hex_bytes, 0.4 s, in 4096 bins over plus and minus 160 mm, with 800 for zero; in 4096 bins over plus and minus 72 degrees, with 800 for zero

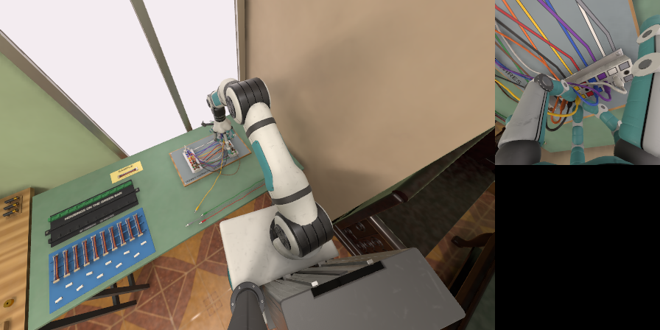R -126 780 651, 8 99 -12, 82 0 57, 16, tips 0 -16 133, 112 -36 129, 9 13 133, -9 13 132, -110 -36 132. Base. Camera 832, 0 85 52, 100 0 0

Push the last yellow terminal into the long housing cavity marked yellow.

6E47504767F68D975BE4C8008008008008008008008008008008008007F07FF7F2800800800
